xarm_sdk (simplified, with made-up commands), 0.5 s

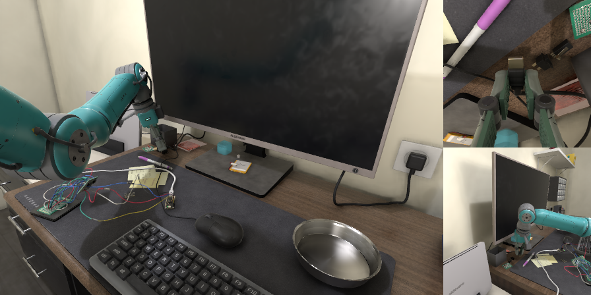R 963 381 49, 26 -17 -95, 64 77 4, 15. Camera 437 -256 387, 74 54 -39, 60 -80 3
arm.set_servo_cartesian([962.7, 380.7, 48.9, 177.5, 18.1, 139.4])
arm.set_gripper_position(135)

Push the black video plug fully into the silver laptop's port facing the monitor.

arm.set_servo_cartesian([959.7, 394.3, 74.7, 160.6, 25.6, 122.7])
arm.set_gripper_position(4)
